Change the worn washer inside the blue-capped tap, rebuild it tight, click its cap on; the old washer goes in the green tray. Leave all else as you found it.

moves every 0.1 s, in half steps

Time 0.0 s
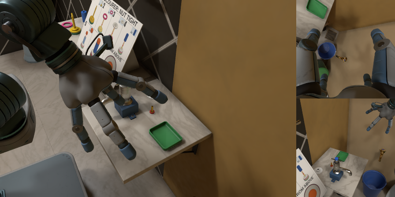C544 R487601335554583488518475405160t500407658i593500658m500593658r407500658e383547364

Rt500501500i499500500m500499500r501500500
R497500511502502501500t500512500i488500500m500488500r512500500
R492502531506504500500
R487504559511508503500t500511499i489500499m500489499r511500499
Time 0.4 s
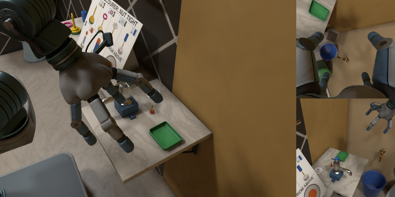C544 R486602339554584490516478404146t500418658i583500658m500583658r417500658e382548365

R481508584514510505500t500510499i490500499m500490499r510500499
R479510597516512506500t500511500i489500500m500489500r511500500
R476512602518512505500t500513500i488500500m500488500r512500500
R476514602519512507500t500513500i488500500m500488500r512500500
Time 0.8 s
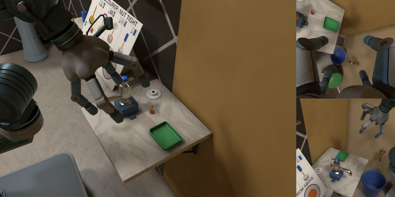C544 R482604360550586496508490401119t500432657i570500658m500570658r430500658e378553367

R478516603519514507500t500512500i488500500m500488500r512500500
R478516603519514507500t500512500i488500500m500488500r512500500
R476518602519512507500t500512500i488500500m500488500r512500500
R477522599519512507500t500512500i488500500m500488500r512500500e508510492
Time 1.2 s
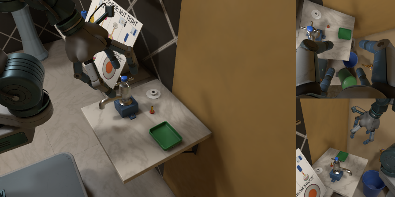C544 R477608382546589502498504400090t500447657i556500658m500556658r444500658e376557367

R477524599517514510500t500512500i488500500m500488500r512500500e514506492
R477524597517512510500t500512500i488500500m500488500r512500500
R478524595517512508500t500512500i488500500m500488500r512500500
R481524584514510507500t500512500i488500500m500488500r512500500
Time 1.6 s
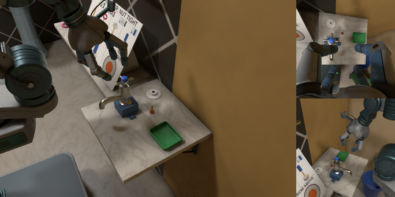C544 R472613402541591509487515402061t500462657i542500658m500543658r457500658e380558366

R484522571512508505500t500511500i487500500m500487500r513500500
R487516551510506506500t500505500i488500500m500488500r512500500
R491510536507504504500t500504500i494500500m500494500r506500500
R495506520t500501500m500499500r501500500
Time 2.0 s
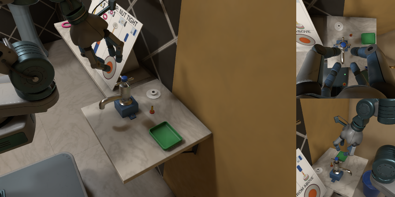C544 R470616412539591512482520404042t500470658i531500658m500531658r469500658e383557368

R498502509t500507498i492500497m500492497r508500497
Rt500501499i498500499m500498499r502500499
Rt500505498i492500497m500491497r509500497
Rt500497501i502500501m500501501r499500501
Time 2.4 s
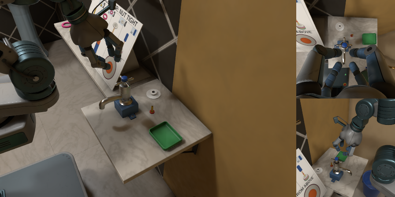C544 R470616413539591513483521404032t500474656i526500656m500525656r475500656e383557368

R502504501499502504500t500498501
R509508504496502509500i503500502
R517514508494500516500
R524522512492500525500
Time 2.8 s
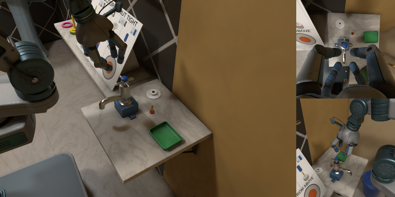C544 R472619414530595509480516403037t500472657i528500658m500528657r472500657e388552371

R529528515491502529500
R533530514490502532500
R531536514491502529500
R528546513493502527500
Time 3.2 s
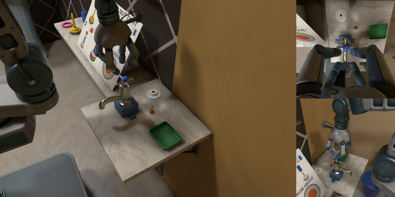C544 R478626417508600502476504403037t500472657i528500658m500528657r472500657e408543383

R519552509493500521500
R512554505497500511500i498500500m500499500r501500500
R503546503t500504500i495500500m500496500r504500500
R500534500500500500500i495500500
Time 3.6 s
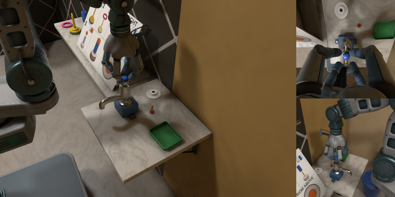C544 R480637418500600500476500403033t500474657i526500658m500526657r474500657e420542390

R500518500t500504500i495500500m500496500r504500500
R500506500t500504500i495500500m500496500r504500500
Rt500504500i495500500m500496500r504500500
Rt500504500i495500500m500496500r504500500
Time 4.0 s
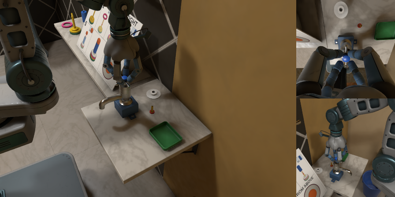C544 R480638418500600500476500403024t500479657i521500658m500521657r479500657e421542390

Rt500504500i499500499m500496500r504500500
Rt500504500i500500499m500496500r504500500
Rt500504500m500496500r504500500
Rt500499500m500498500r504500500
Rm500501500r504500500
Rr502500500
Rt500512495i484500493m500484492r514500492
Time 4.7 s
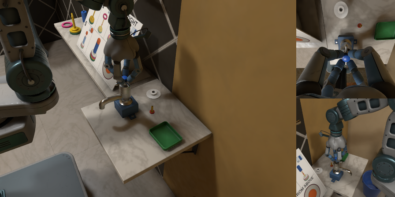C544 R480638418500600500476500403020t500480658i522500658m500519658r484500658e421542390

Rt500519491i474500486m500473485r524500485
Rt500516492i476500487m500476487r522500486
Rt500517490i473500484m500474484r524500484
Rt500518490m500474484r524500484
Ri472500483m500473483r525500484
Rt500518490i471500482r525500483
Rt500519489i470500481m500471481r527500482
Rt500520489i468500480m500469480r528500481
R500494500t500521488i468500479m500469479r529500480
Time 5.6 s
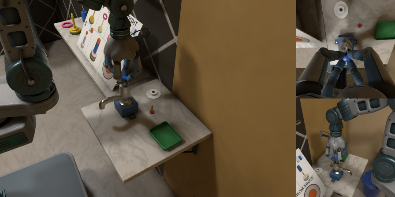C544 R480638418500600500476500403014t500483656i520500657m500516657r486500656e421542390

R500492500t500522487i466500477m500467477r530500478
R502488499t500523486i464500475m500465475r532500476
R500490500
R500490500r532500477
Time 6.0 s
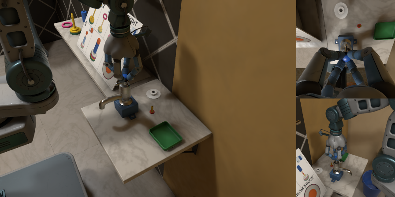C544 R480637418500600500476500403013t500484656i520500657m500516657r487500656e420542390

R502484491
R504476478
R512482451e495500472
R520496422e503500464
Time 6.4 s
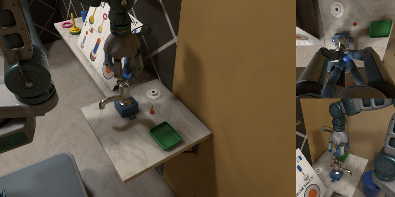C544 R482633411500600500476500403013t500484656i520500657m500516657r487500656e418542387

R526510404
R524520398
R523534403
R523550409
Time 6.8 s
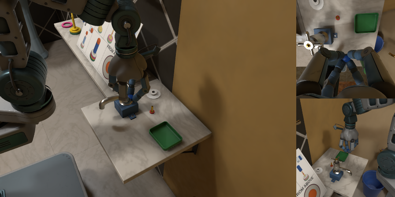C544 R487638390500600500476500403013t500484656i520500657m500516657r487500656e421542380

R519570426i463500474r531500478
R514586444
R508596462
R506600476
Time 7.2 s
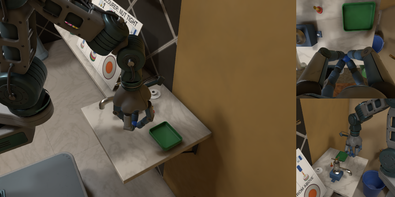C544 R489657379499600500476500403013t500484656i520500657m500516657r487500656e433544377

R503590489
R501576496
R500556500
R498540501
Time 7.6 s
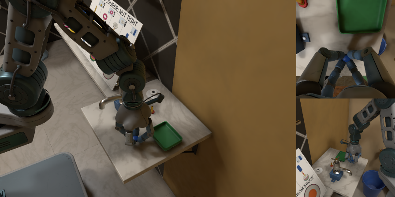C544 R490672378499600500476500403013t500484656i520500657m500516657r487500656e446549377

R498522501
hold
R501502502
hold
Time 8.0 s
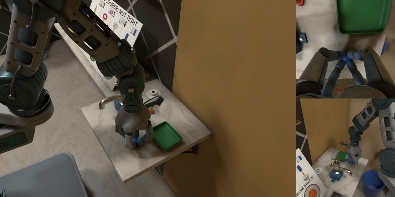C544 R490674378500600500476500403013t500484656i520500657m500516657r487500656e448550377

hold
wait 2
R500504500
R500508500i463501473m501465474r530501479
R500508500
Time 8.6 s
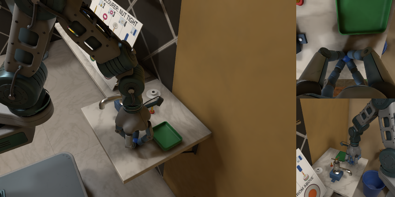C544 R490675378500600500476500403013t500484656i520500657m500516657r487500656e448550377

R500508500
R500510500
R500500500
hold
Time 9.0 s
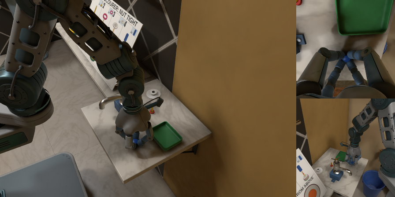C544 R490675378500600500476500403013t500484656i519500657m500516656r487500656e449550377

hold
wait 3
R500498500t500521488i467501478m501468478r528501482
Rt500510495i484500492m500484492r513500493
Rt500499500i501500500m500501500r499500500
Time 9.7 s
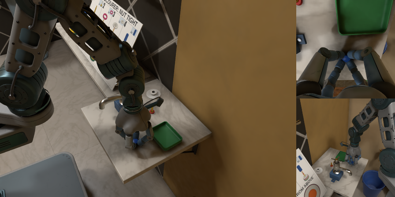C544 R490675378500600500476500403014t500483656i520500657m500516657r486500656e449550377

Rt500497500i503500500m500503500r497500500
Rt500496500i504500500m500504500r496500500
Rt500491500i509500500m500510500r488500500
Rt500490500m500510500r488500500
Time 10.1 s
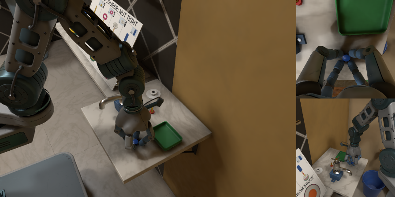C544 R490675378500600500476500403029t500476657i527500657m500523657r478500657e449550377

Rt500494501i504500500m500507500r491500501
R500496500
R500480500i499500500
R500460500r499500500
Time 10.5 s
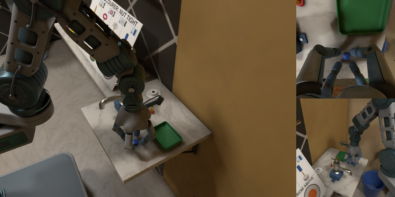C544 R490672378500600500476500403037t500472658i529500657m500528657r472500657e447550377

R499432502
R498410507
R497400513
R495400520
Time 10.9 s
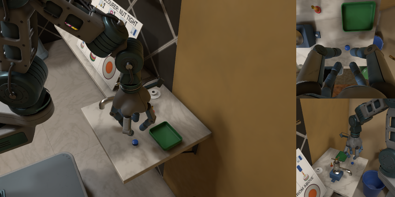C544 R489654380501600500476500403037t500472658i529500657m500528657r472500657e434544377

R492404533
R490412546
R485430566
R481448584e470498520
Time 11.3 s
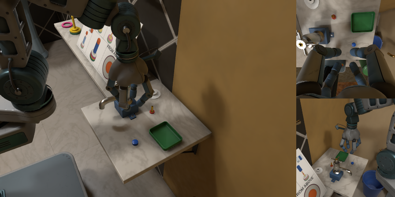C544 R487637391501600500476500403037t500472658i529500657m500528657r472500657e422542381

R478466595
R475480598
R477492597
R480502588
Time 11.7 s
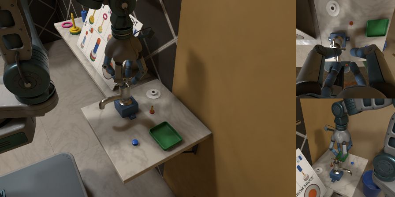C544 R482633409500600499476499403037t500472658i529500657m500528657r472500657e418542387

R486522562
R490540534t500505500i495500500m500496500r505500500
R495540514
R499530502t500505500i495500500m500496500
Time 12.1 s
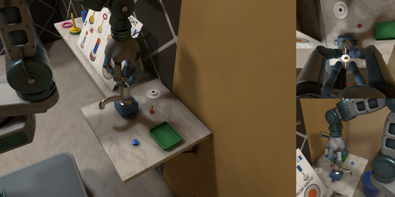C544 R480640418500600499476499403030t500476658i525500657m500525657r475500657e421542392

Rt500505500i495500500m500496500r505500500
R499504498t500505500i495500500m500496500r505500500
Rt500505500i495500500m500496500r505500500
R500500500i498500500m500496500r505500500
Rt500500499i500500499m500496500r505500500
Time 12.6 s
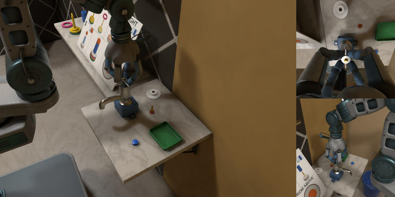C544 R480641418500600500476500403022t500481658i521500658m500521657r480500658e422542392

Rt500506497i491500496m500493497r508500497
R500498500t500511494i484500492m500487493r513500492
R500480500t500512494i482500492m500485492r515500491
R498462494
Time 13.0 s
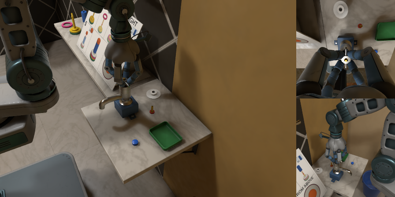C544 R480640418500600500476500403019t500482657i520500657m500520657r482500657e421542392

R492462469t500511495i484500492
R482476441500502500500
R476506418500504500500t500512495i482500491m500483491r517500491e465502456
R472534412500506500500t500510495i484500492m500486492r514500492e474502457
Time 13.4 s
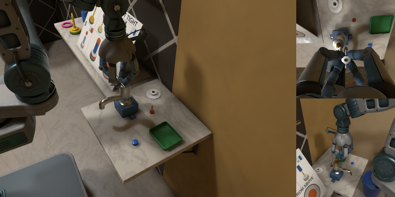C544 R477635407500600500475500403019t500482657i520500657m500520657r482500657e414542385

R472552412501506502500
R474558418501504502500t500512494i482500490m500484491r516500491
R479558439500504500500t500513494i480500489m500481490r519500490
R487556460498504501500t500515493i478500488m500479489r521500489
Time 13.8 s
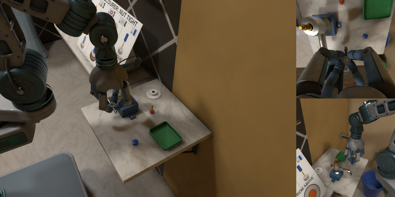C544 R471647391500600501471501404018t500482657i520500657m500520656r482500656e412542379

R492554469498504501500e529498478
R493564473e550500453
R491580475499504498500e570504454
R494584485e577510477
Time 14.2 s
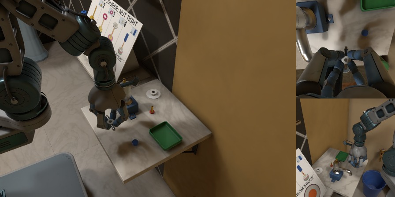C544 R470661385499600499469499405018t500482657i519500657m500519656r482500657e423543373

R496574495e569518496
R498556499502502499500e552518500
R498538499e536514503
R500520500e519508501
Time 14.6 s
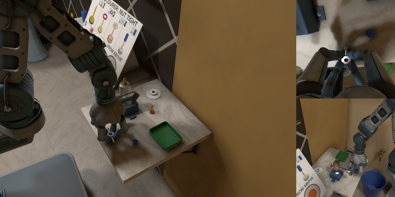C544 R469674384499600500468500405018t500482657i519500657m500519656r482500657e436546373

hold
R500502500t500512494i481500490m501483491r517500490
Rt500510495i484500492m501486493r514500492
R500500500t500509496i485500493r514500493
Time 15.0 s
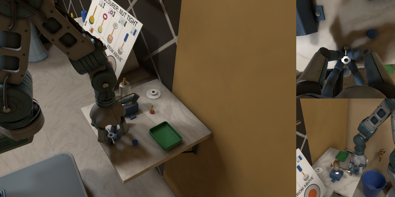C544 R469675384500600500468500405018t500482657i519500657m500520656r482500657e436547373

Rt500505498i493500497m500493497r507500497
Rt500500499i501500500m500501500r500500501
R501498502t500498500i502500500m500502500r498500500
Rt500496500i504500500m500504500r496500500
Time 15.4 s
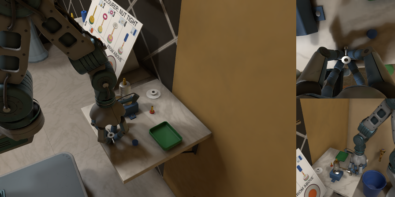C544 R469675384500600500468500405023t500480657i522500658m500522657r480500657e436547373

Rt500491500i508500500m500508500r492500500
Rt500491500m500508500r492500500
Rt500494500i504500500m500504500
hold
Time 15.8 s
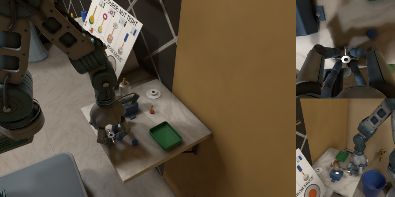C544 R469675384500600500468500405039t500471657i528500657m500529657r472500657e436547373

R500488500t500492500i509500500m500508501r490500500e484498488
R500468500t500492500r491500500e465492476
R500440500e443486466
R503414503i503500500e428484455
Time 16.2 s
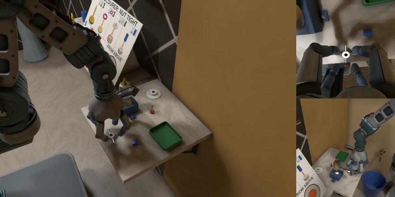C544 R469666384500600500468500405054t500464657i537500658m500536658r464500657e429545368

R503400510e426486458
R504396515e436488470
R510400530
R514406544
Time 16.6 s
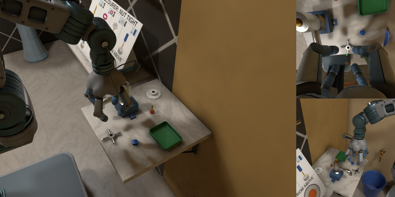C544 R471647388501600500468500405054t500463657i537500658m500537658r463500657e415543362

R521422561
R526442580498498501500
R529464594
R532480601
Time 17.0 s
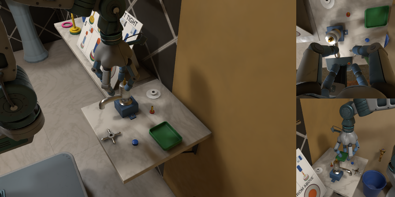C544 R476633406500600499468500405054t500463657i537500658m500537658r463500657e418543368

R528508588
R522542567
R512562538
R504566515502500499500t500501500i499500500m500498500r501500500
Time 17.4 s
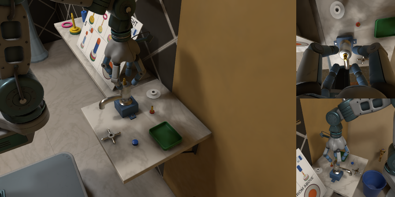C544 R480642418500600499468499405054t500463657i537500658m500537658r463500657e428544379

R501556502t500505500i495500500m500494500r505500500
R499540498
R499522498t500505500i495500500m500494500r505500500
Rt500505500i495500500m500494500r505500500
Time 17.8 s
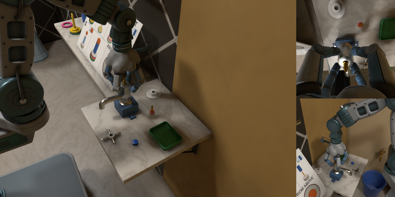C544 R480649418500600500468500405043t500469657i532500658m500530658r468500657e432545382

Rt500505500i495500500m500494500r505500500
Rt500505500i495500500m500494500r505500500
Rt500499500i499500500m500499499r505500500
Rt500504498i494500498m500492497r505500498
Rt500510496i485500494m500484493r513500494
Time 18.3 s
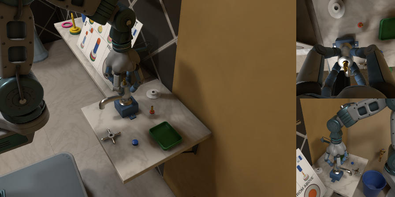C544 R480649418500600500468500405039t500470658i529500658m500528658r472500658e431545381

R500488500t500516493i477500489m500476488r521500489
R500466500t500516493i477500489m500475488r522500489
R500436500r521500490
R499412498
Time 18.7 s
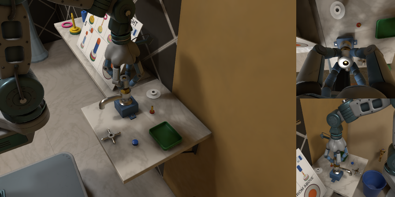C544 R480640418500600500468500405035t500472657i528500657m500527658r473500657e428544379

R503428472t500514494
R506474432
R511516404
R510538398
